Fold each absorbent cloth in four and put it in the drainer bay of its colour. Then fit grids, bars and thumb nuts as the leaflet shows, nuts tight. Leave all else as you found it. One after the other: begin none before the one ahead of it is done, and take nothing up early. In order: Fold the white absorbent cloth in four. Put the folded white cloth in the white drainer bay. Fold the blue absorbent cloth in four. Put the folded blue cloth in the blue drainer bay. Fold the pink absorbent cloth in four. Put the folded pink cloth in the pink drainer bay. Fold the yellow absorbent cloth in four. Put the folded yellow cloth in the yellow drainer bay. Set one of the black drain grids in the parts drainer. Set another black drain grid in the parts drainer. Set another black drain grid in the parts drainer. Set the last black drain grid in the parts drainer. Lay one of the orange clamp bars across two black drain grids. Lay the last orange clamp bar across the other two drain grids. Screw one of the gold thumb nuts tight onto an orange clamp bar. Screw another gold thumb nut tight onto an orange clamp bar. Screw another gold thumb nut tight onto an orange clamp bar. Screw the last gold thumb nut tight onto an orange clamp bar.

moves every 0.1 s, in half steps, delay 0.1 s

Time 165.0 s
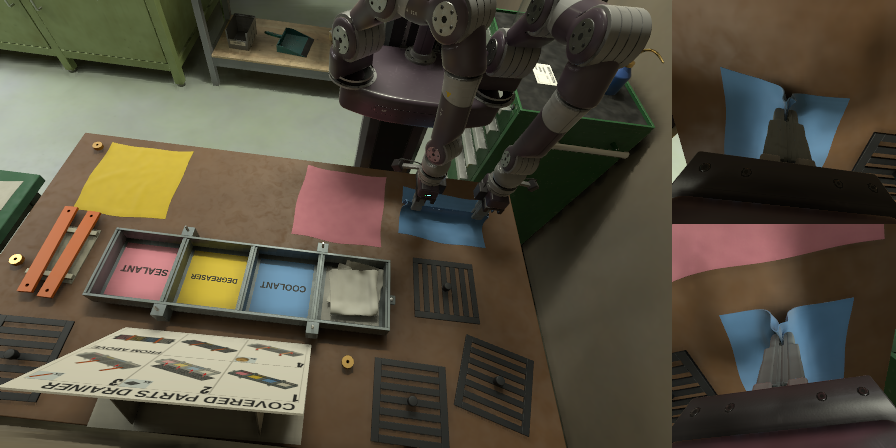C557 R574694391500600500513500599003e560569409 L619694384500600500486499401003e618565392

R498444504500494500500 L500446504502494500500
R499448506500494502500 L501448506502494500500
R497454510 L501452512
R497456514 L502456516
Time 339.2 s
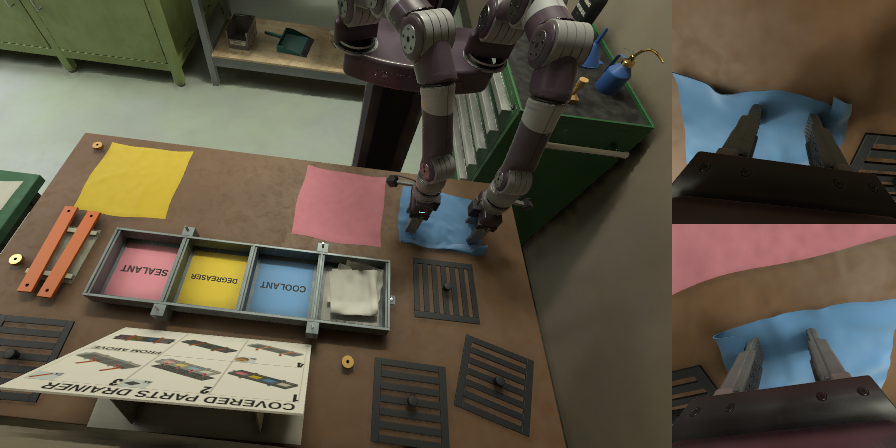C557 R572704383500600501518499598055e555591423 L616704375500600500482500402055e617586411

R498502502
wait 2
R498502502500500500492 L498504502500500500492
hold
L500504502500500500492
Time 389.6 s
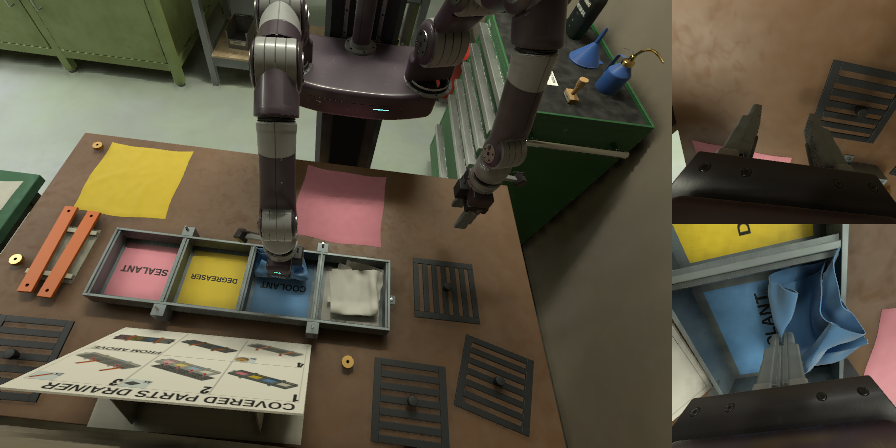C557 R486696334501600501510499600003e483592386 L594676369500600500490500400054e586556402

R496510482494500501500
R498508482492500501500
R498506484492500501500
R498504484492500501500
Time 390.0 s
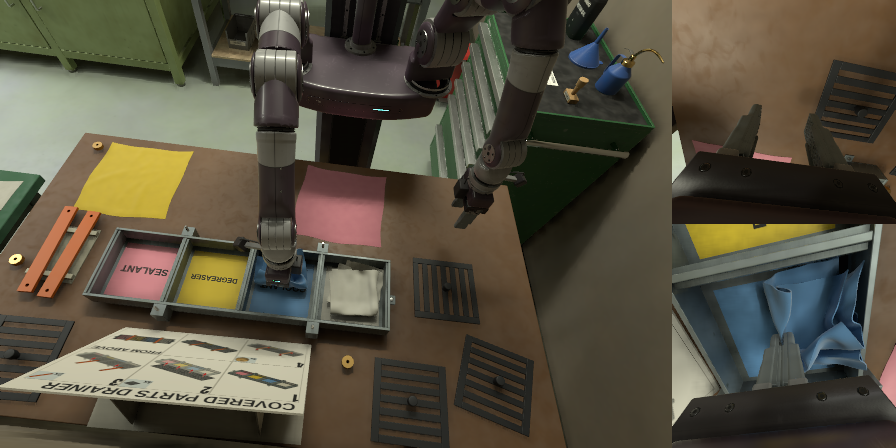C557 R485698330500600497510503599003e483595385 L594676369500600500490500400054e586556402

R496502484492500501500
R496502482492500501500
R496502482492500501500
R498500482492500501500
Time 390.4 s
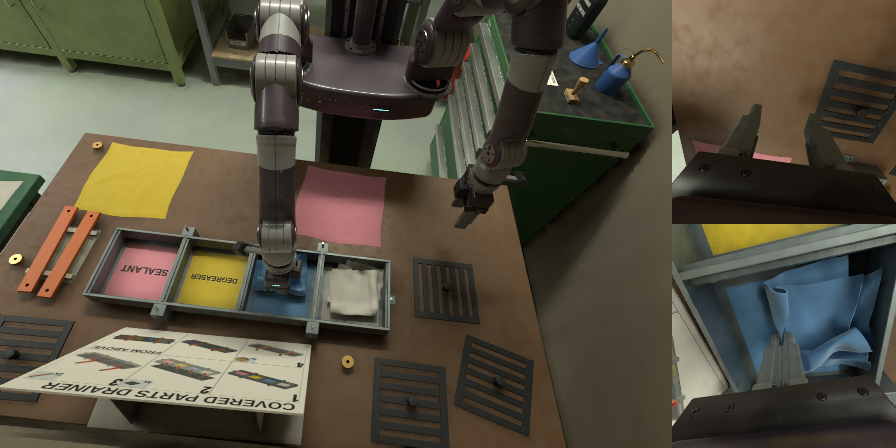C557 R485699326500600492510508599003e483597385 L594676369500600500490500400054e586556402

R498500482492500501500
R496498482492500501500
R496498482490500501500
hold
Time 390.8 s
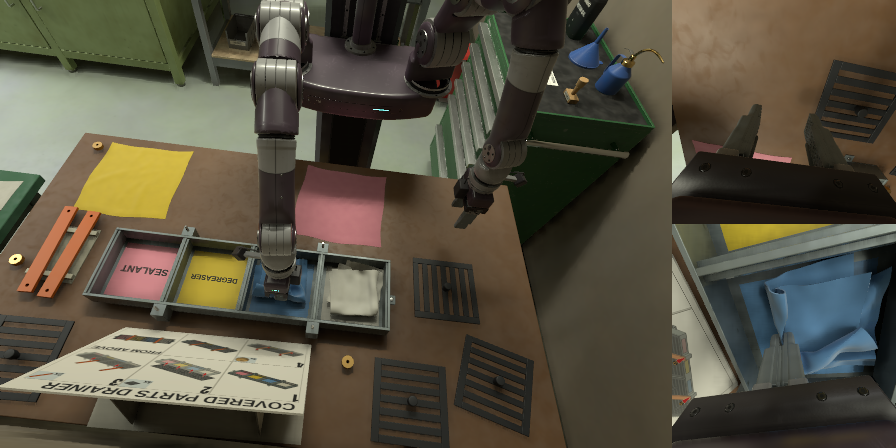C557 R484699322499599486510514599003e483598385 L594676369500600500490500400054e586556402

R500498498
hold
hold
hold
R498498500500500500514
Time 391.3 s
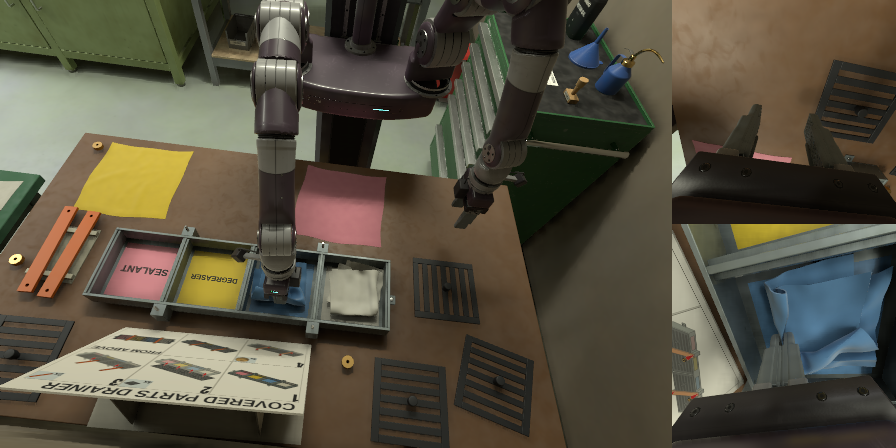C557 R484699321499599485510516598003e483598385 L594676369500600500490500400054e586556402

hold
R500500498
R500500498
R500498496498500500500
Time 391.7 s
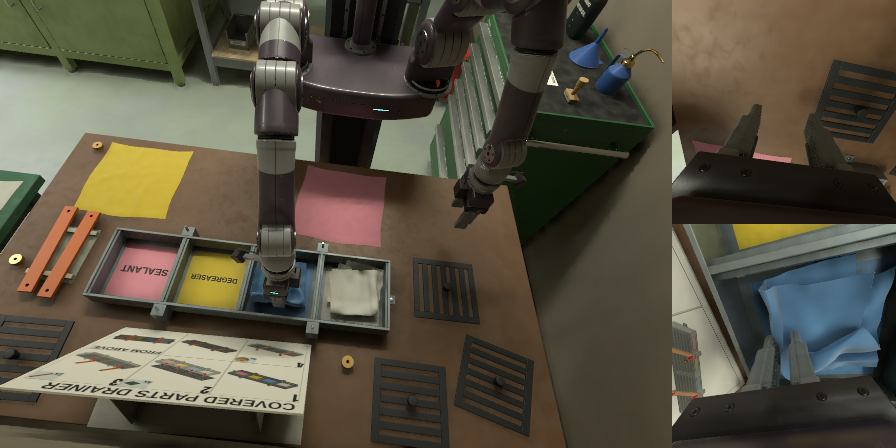C557 R484699320499599485510515598017e483599384 L594676369500600500490500400054e586556402

R497496494
R497496494496500500500
R497498492
R499498494496500500500
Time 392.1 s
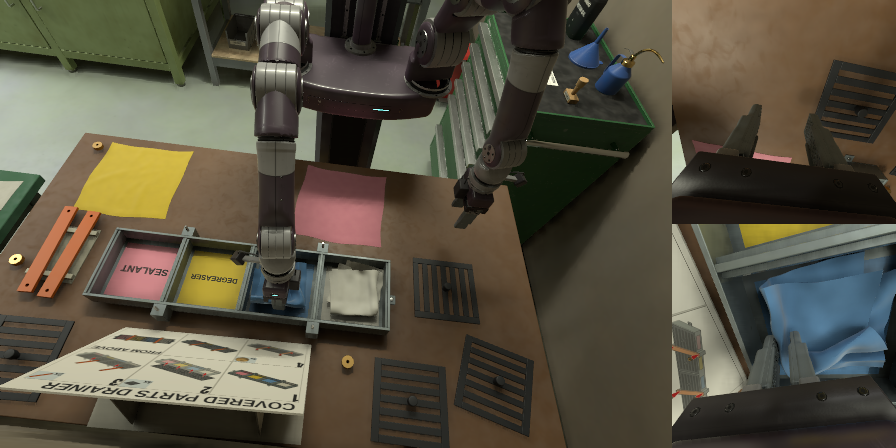C557 R484699319498599483510517598017e483600384 L594676369500600500490500400054e586556402

R500494496
R500484500
R498472502500500500505
R498464504502500500500
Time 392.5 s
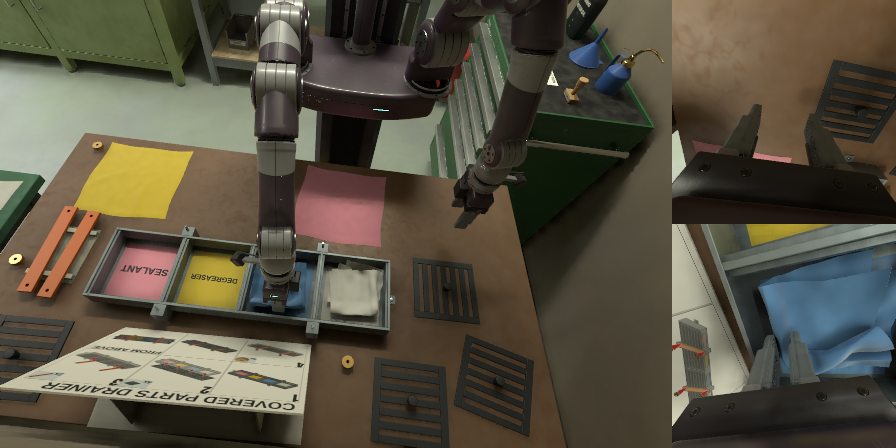C557 R484697317498598482510518598017e483598384 L594676369500600500490500400054e586556402

R499462506502500500503
R499464508504500500500
R499472514506500499500
R498478520508500499500
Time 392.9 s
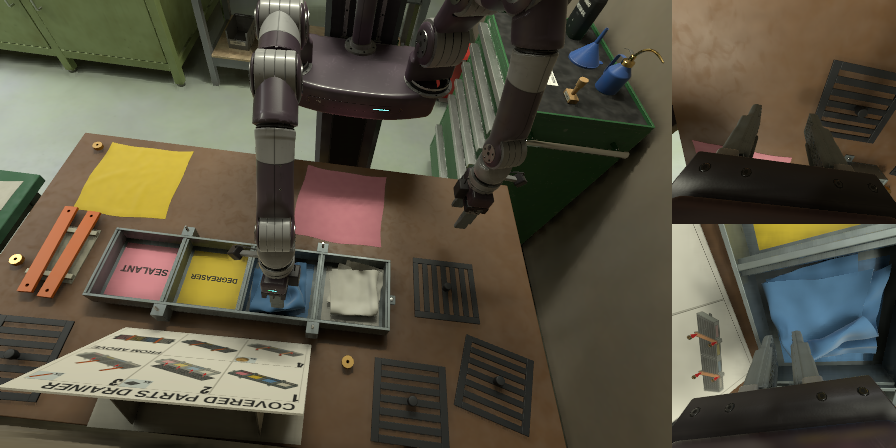C557 R484690318498599484510517598021e483593385 L594676369500600500490500400054e586556402

R497480528508500499505
R495480535508500499500
R496482541508500499504
R497486547508500499500
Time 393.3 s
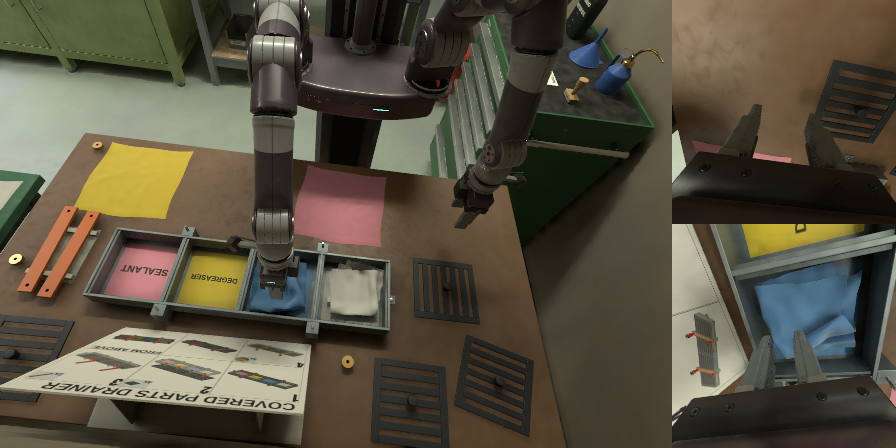C557 R483686324499599489510511599029e482587388 L594676369500600500490500400054e586556402

R497492547508500499500
R497494530
R497498512
hold
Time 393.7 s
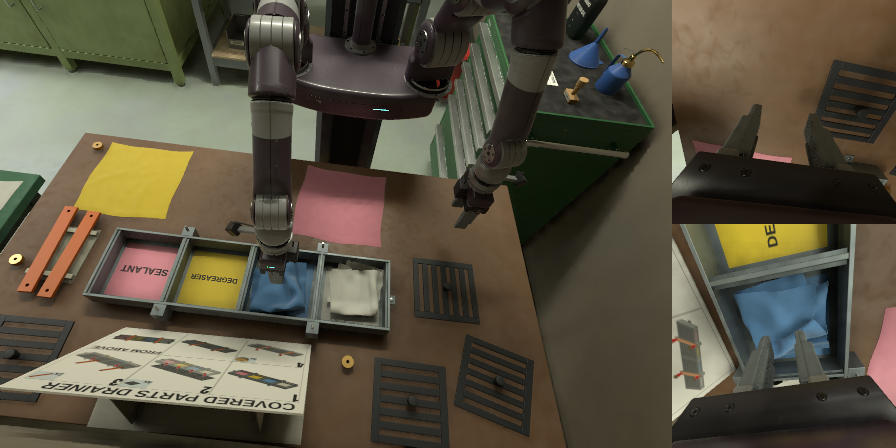C557 R483685331499600493510507599028e482583389 L594676369500600500490500400054e586556402

hold
R491514511504500500497
R486530520506500499495
R482536522506500499500
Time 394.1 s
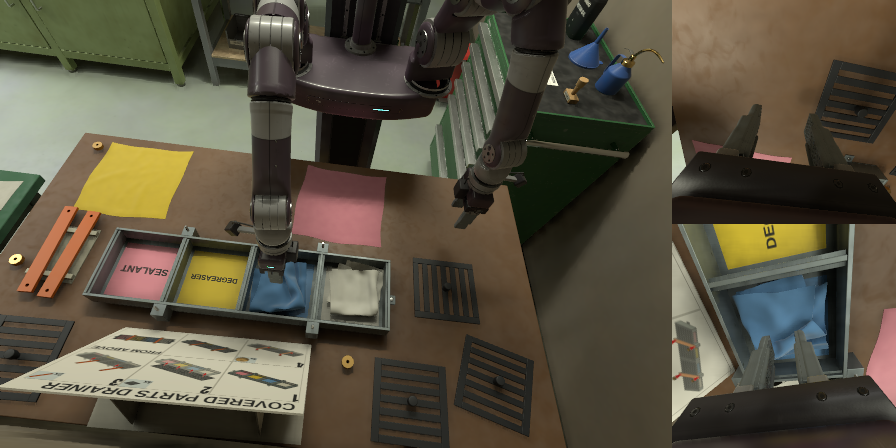C557 R482687332499600495510505599023e481585389 L594676369500600500490500400054e586556402

R484532520506500499497
R488530517506500499500
R491526513504500500500
R493522511
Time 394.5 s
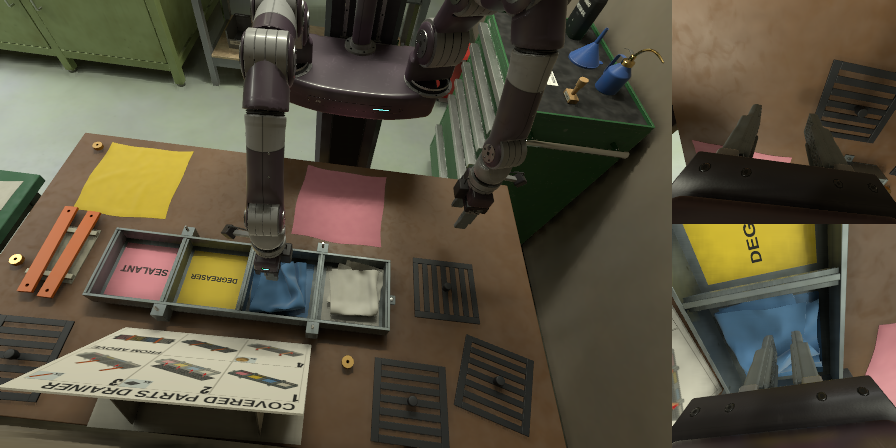C557 R479694336500600499510501600020e479589387 L594676369500600500490500400054e586556402

R495520507502500500500
R494518505
R494518505
R496514502
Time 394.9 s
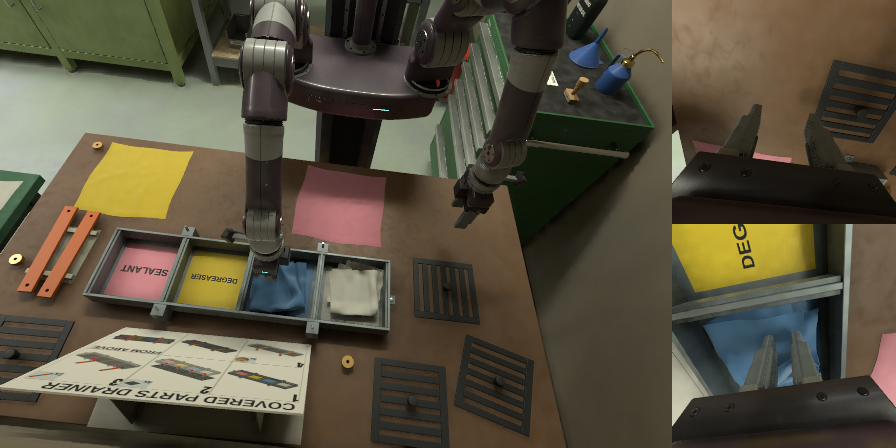C557 R478699337500600501510499600020e478592387 L594676369500600500490500400054e586556402

R498512504
hold
hold
hold
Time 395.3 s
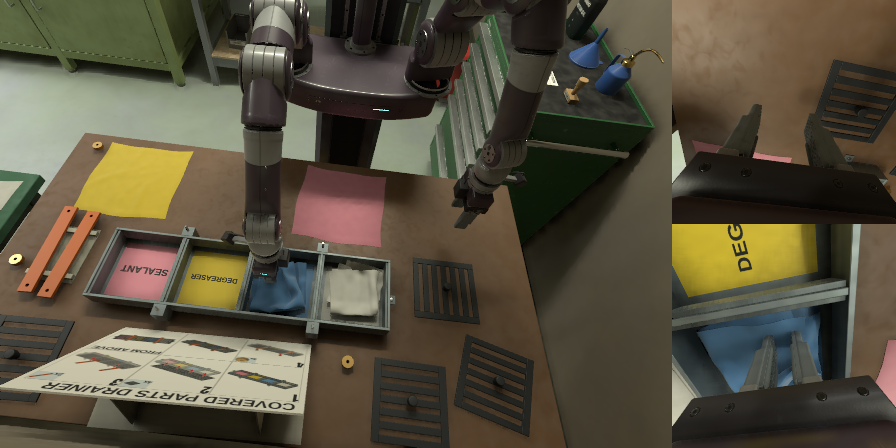C557 R477701337500600500510500600020e478594386 L594676369500600500490500400054e586556402

hold
R506498501
R514498503
R518500502
R518500502
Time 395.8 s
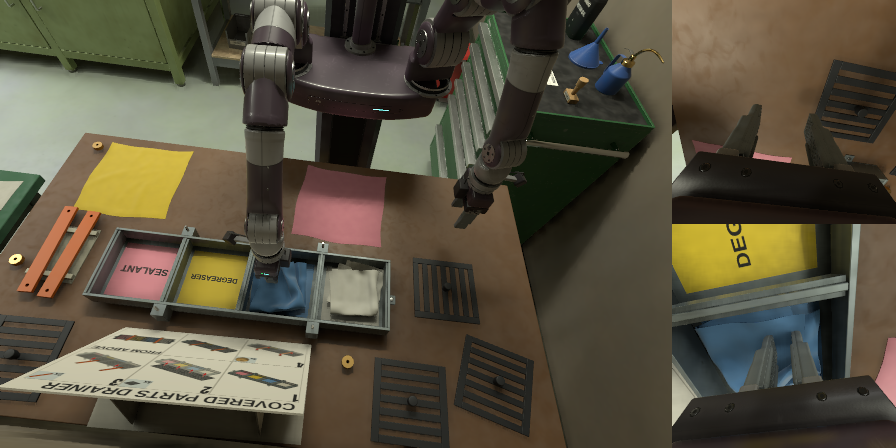C557 R479701337500600500509500600020e480594386 L594676369500600500490500400054e586556402

R518498502
R516498502
R517498504
R519498504
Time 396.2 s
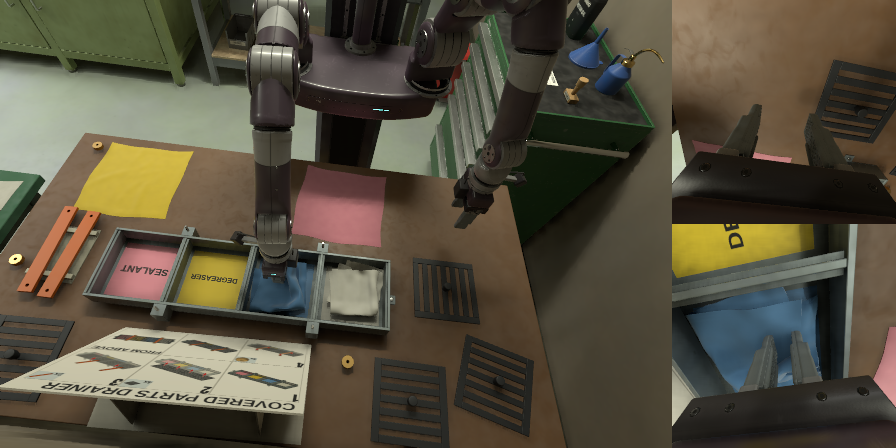C557 R483701337500600500510500600020e482594386 L594676369500600500490500400054e586556402

R519498504
R519498504
R517498504
R517498504
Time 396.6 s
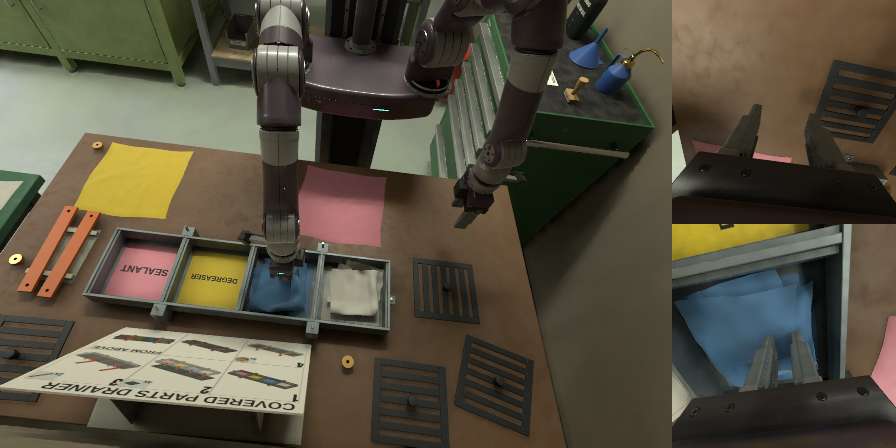C557 R487701338500600500510500600020e485593387 L594676369500600500490500400054e586556402

R519498504
R519498504
R519498504
R517498504
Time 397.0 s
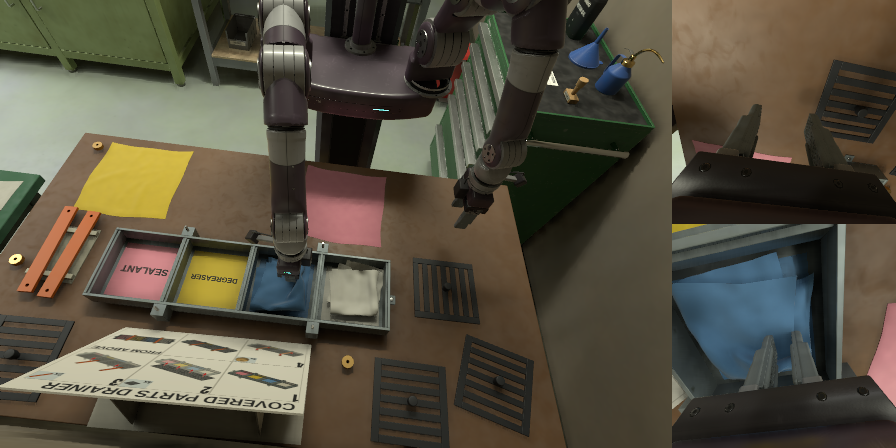C557 R491701338500600500510500600020e487593387 L594676369500600500490500400054e586556402

R519498504
R519498504
R519498504
R516498502
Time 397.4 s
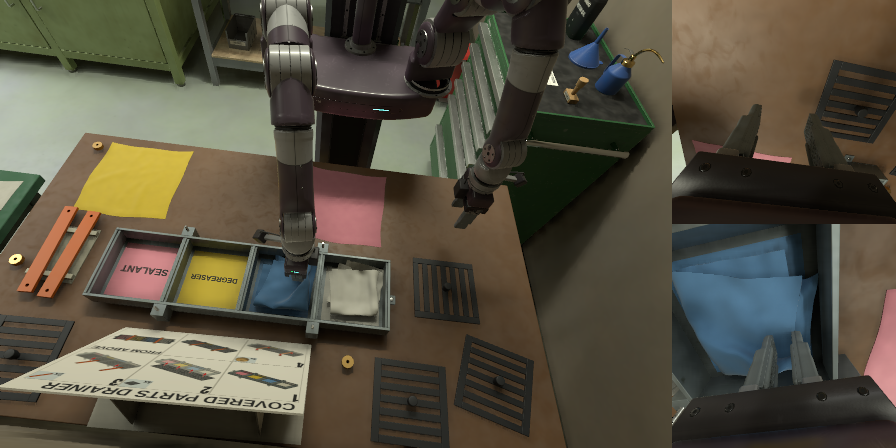C557 R495701339500600500510500600020e489593387 L594676369500600500490500400054e586556402

R517498504
R517496504
R510486503
R504474502
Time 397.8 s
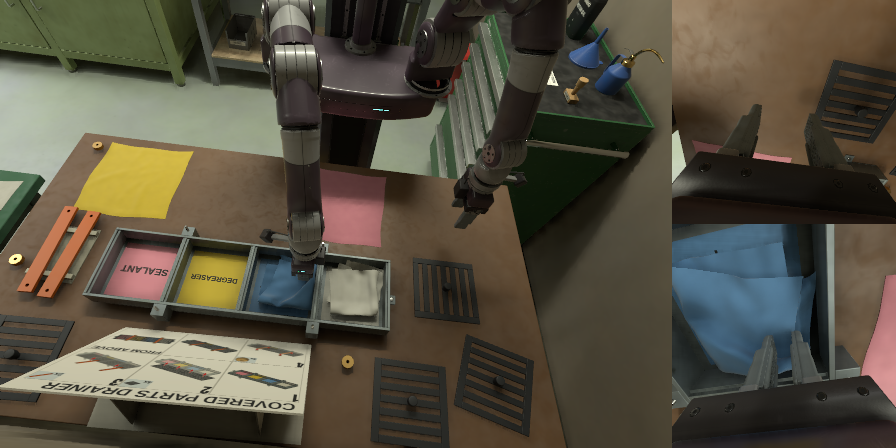C557 R498701339500600501510499600020e491592387 L594676369500600500490500400054e586556402

R500466502
R496466504500500498506
R489466511
R484468518500500500505
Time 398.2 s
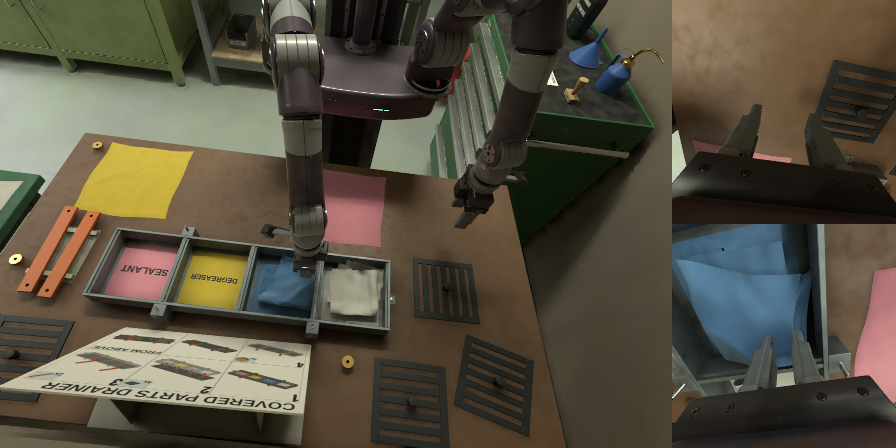C557 R498694339500600500510500600026e490586389 L594676369500600500490500400054e586556402

R480468520
R480470522500500500505
R480470522
R478468522502500500506
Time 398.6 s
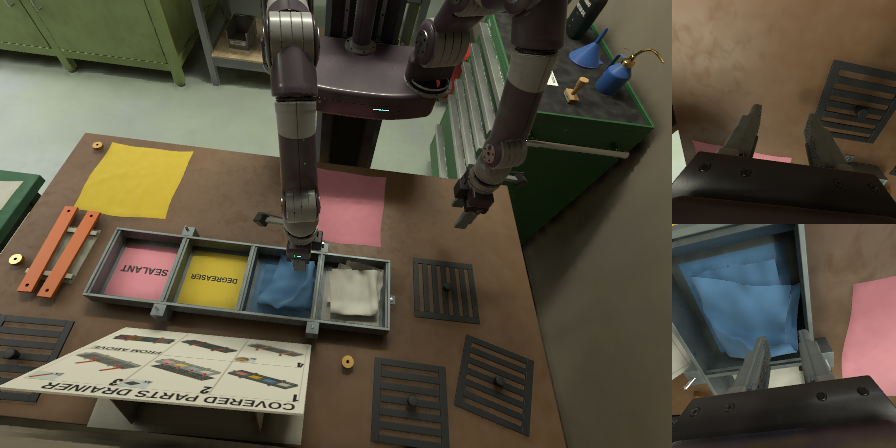C557 R495688343500600500510500600037e488579392 L594676369500600500490500400054e586556402

R478468522
R480472522
R487482515
hold
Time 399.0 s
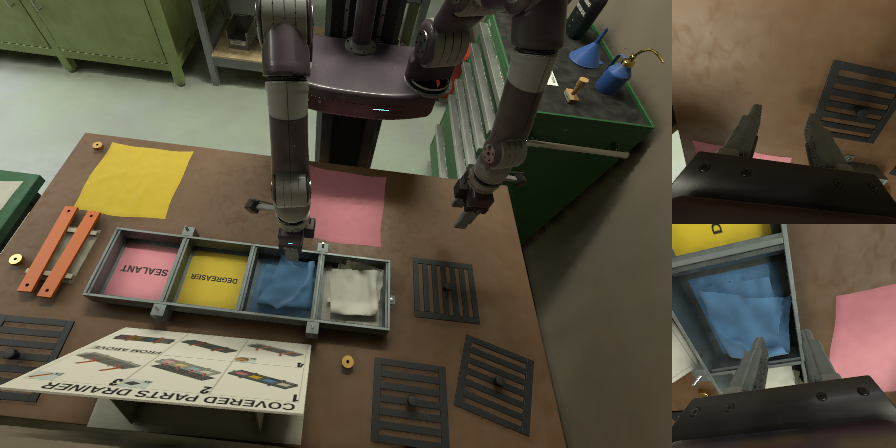C557 R491682347501600500510500600043e486573395 L594676369500600500490500400054e586556402

hold
R500498500
B499500500
B491500500
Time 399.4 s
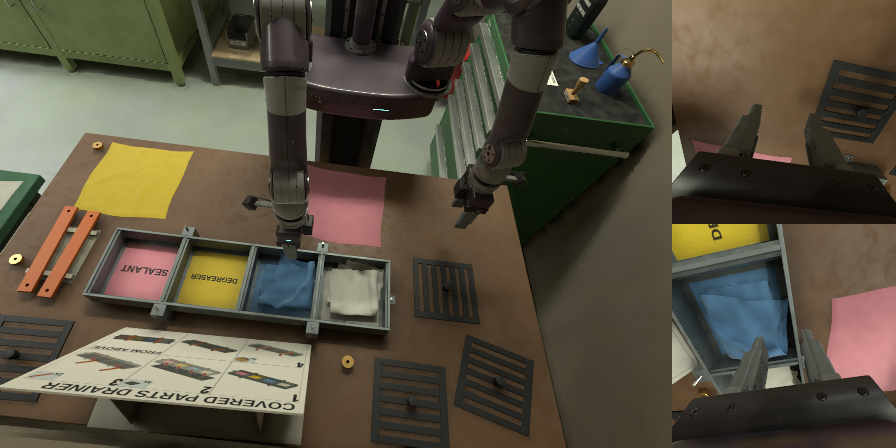C557 R490682347500600500509499600043e486573395 L594676369500600500490500400054e586556402

B476500499
B461501499
B450501499
B445501499
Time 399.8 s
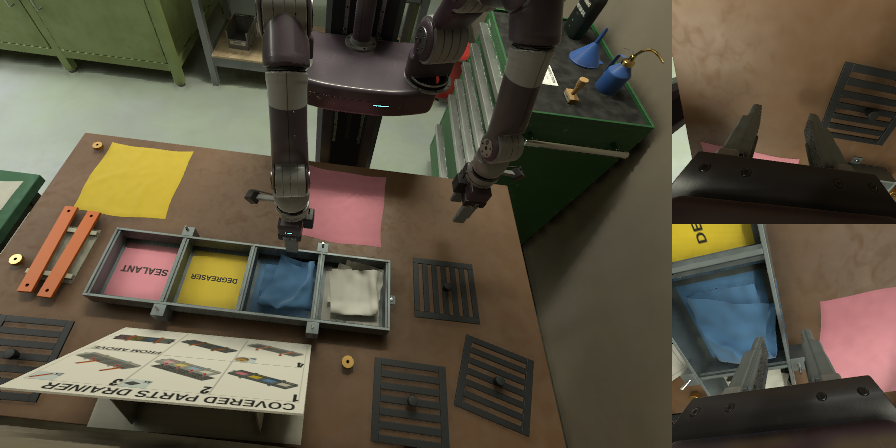C557 R491682358500600501510499600043e487572410 L595676380500600501490501401054e588556417

B448500499
B458500499
B473500499
hold
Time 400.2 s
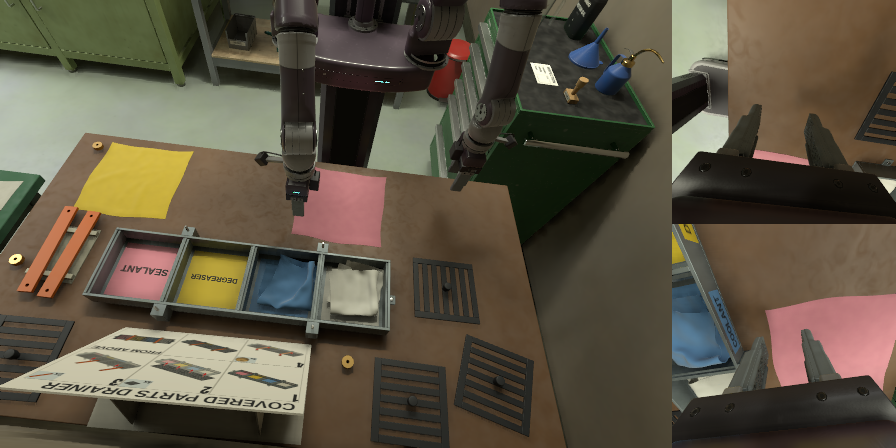C557 R493681380500600500510500600043e489574427 L597675401500600500490500401054e589556433

hold
hold
hold
hold
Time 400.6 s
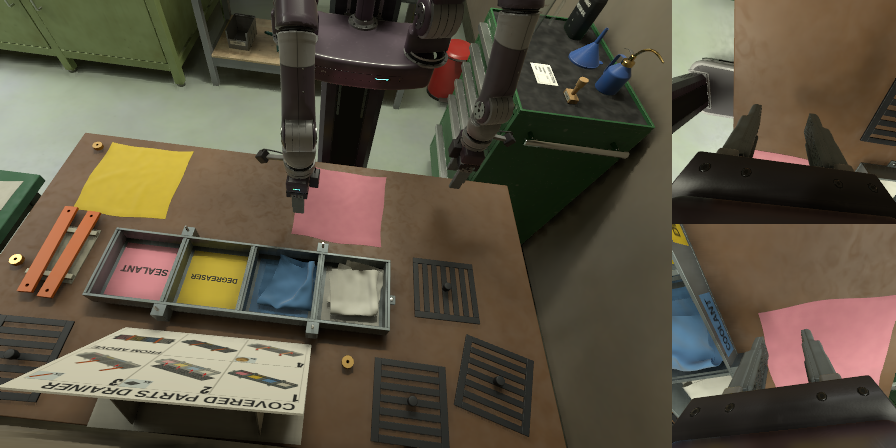C557 R493682379500600501510499599043e489574428 L597676400500600500490500401054e589556434

hold
hold
hold
R503502508500500500504 L469504495
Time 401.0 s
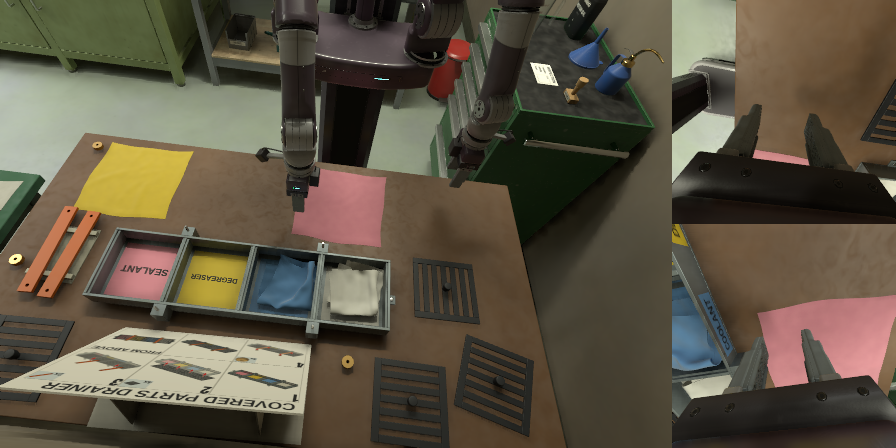C557 R493682380500600500510500599043e489573428 L597676401500600500490500401054e589556434

R506502519500500500503 L439510492
R507502525 L425512494
R507504525 L427510494
R509506525500502500500 L429512494
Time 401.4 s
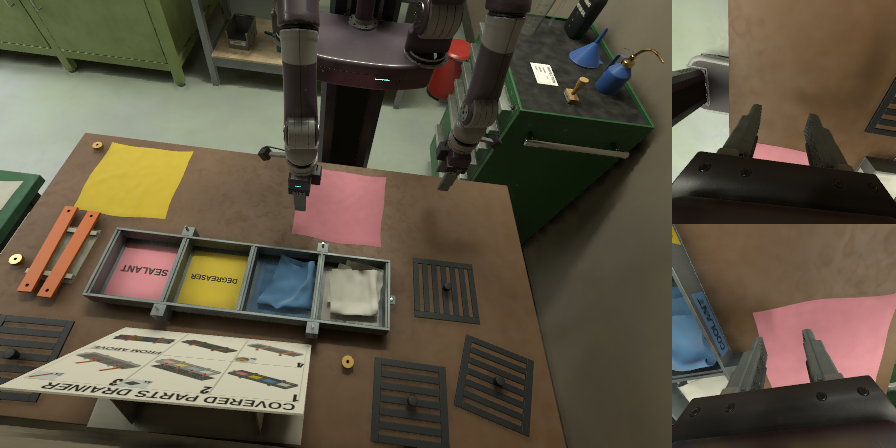C557 R494682383500600500510500599046e490572429 L586678399501600500490500401054e581558431

R510506521500502500503 L433514491
R509508523 L437514491500502502500
R509508523 L441514492
R509506523500502500500 L443514494498502500500
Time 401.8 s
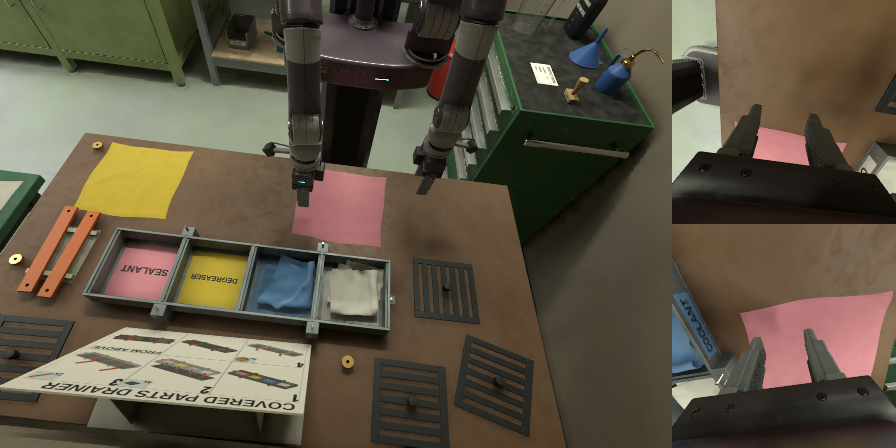C557 R496684388500600501511499599049e491571430 L572681397500600501489501401054e573561428

R508506521 L445514496498502500500
R507510523 L449516495
R509512523500500500504 L451516493
R508512521500502500500 L453516493500502502500
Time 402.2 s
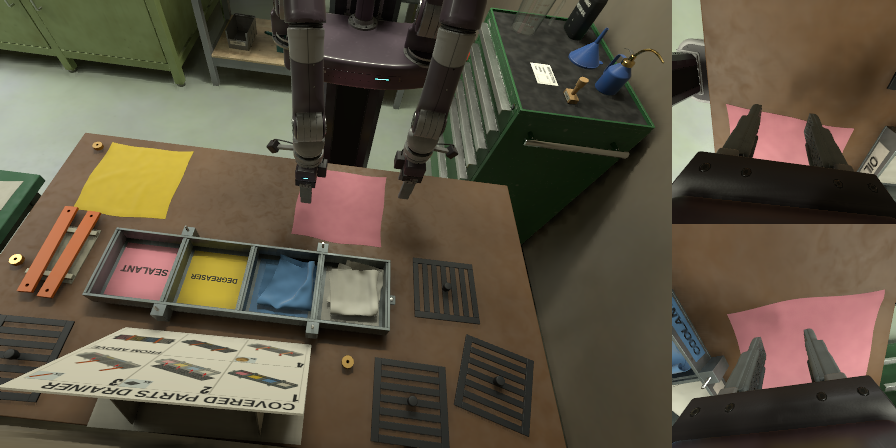C557 R498686392500600500512500599050e493571431 L561685396501600500488500401054e565565427

R508512521 L455516495
R508514521 L457518495
R508514521 L459518496498502500500
R507516523500502500500 L461518496
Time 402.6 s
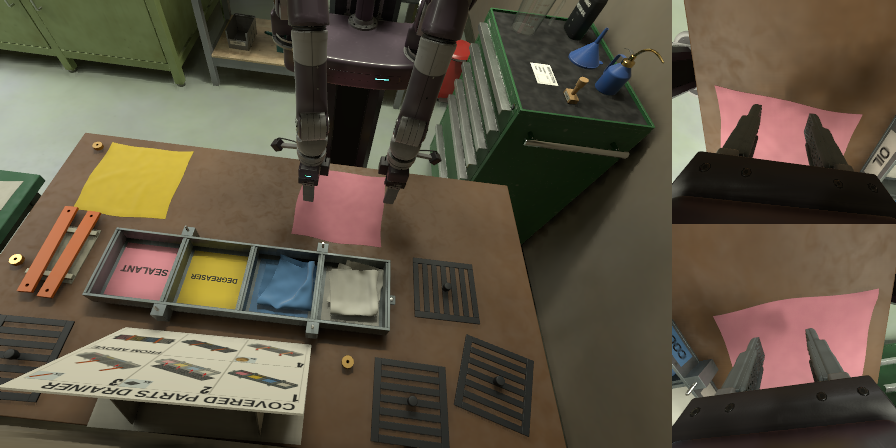C557 R500689396500600500513500599053e494572432 L552689394501600501487501401054e559569425

R506514521500502500505 L467516495
R505508513 L480510498
R503502506500500500497
hold
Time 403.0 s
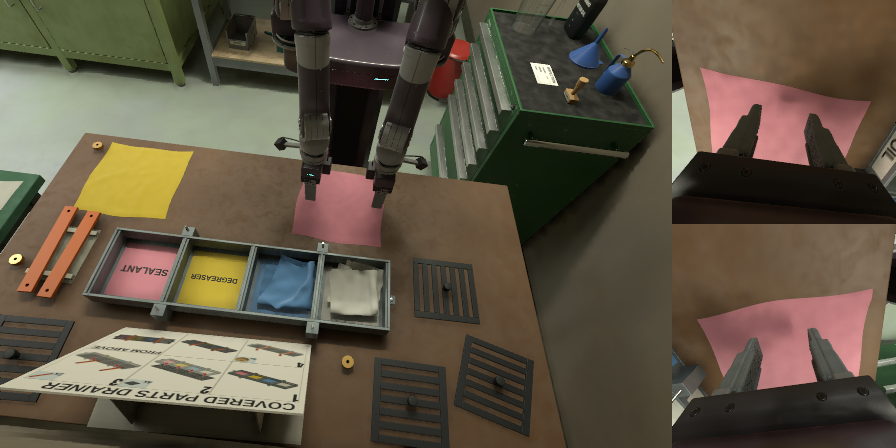C557 R501692399500600500514500599057e495572432 L546692393501600500486500401054e556572424

L500498502
hold
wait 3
L502498502
hold
